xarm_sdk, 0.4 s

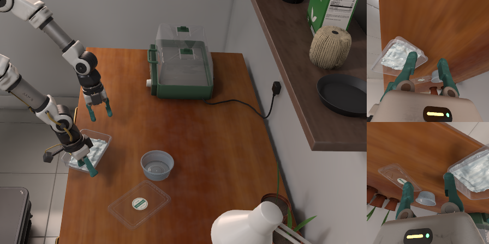R 527 -229 80, 35 -7 -93, -54 80 -26, 63. L 557 9 89, 25 -20 -95, 95 23 20, 42. Camera 642 -1236 1141, 12 75 -65, 99 -8 9
right.set_servo_cartesian([526.8, -229.3, 79.5, -164.4, 14.0, -142.1])
right.set_gripper_position(741)
left.set_servo_cartesian([556.7, 9.1, 88.6, 167.8, 14.2, 100.8])
left.set_gripper_position(493)

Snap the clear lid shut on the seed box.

right.set_servo_cartesian([552.2, -241.9, 77.9, -166.2, 18.1, -160.0])
left.set_servo_cartesian([556.2, 6.2, 91.3, 171.4, 17.4, 117.5])
left.set_gripper_position(399)
